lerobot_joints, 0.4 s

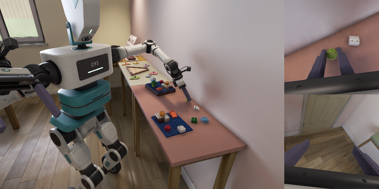R joints -18 69 78 143 -94 99 13, 357 -409 318, 82 -7 -56, 14 -94 31, 128. L joints 107 72 -119 108 -119 65 74, 525 445 44, 44 25 -86, 49 -87 0, 31. Torso joints 293. Base. Camera 775 -547 554, -48 76 -44, 85 53 0
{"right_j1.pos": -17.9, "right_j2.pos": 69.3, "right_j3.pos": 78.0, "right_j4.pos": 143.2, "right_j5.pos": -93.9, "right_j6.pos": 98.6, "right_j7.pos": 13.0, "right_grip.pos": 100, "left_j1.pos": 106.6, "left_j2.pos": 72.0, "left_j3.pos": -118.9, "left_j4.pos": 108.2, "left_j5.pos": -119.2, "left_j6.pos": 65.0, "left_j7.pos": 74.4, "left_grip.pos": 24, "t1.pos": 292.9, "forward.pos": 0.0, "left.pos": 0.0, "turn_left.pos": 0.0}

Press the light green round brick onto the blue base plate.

{"right_j1.pos": -18.0, "right_j2.pos": 69.3, "right_j3.pos": 78.0, "right_j4.pos": 143.2, "right_j5.pos": -93.9, "right_j6.pos": 98.6, "right_j7.pos": 13.0, "right_grip.pos": 100, "left_j1.pos": 106.1, "left_j2.pos": 61.1, "left_j3.pos": -116.2, "left_j4.pos": 112.2, "left_j5.pos": -117.9, "left_j6.pos": 68.0, "left_j7.pos": 79.5, "left_grip.pos": 14, "t1.pos": 292.9, "forward.pos": 0.2, "left.pos": 0.0, "turn_left.pos": 0.0}
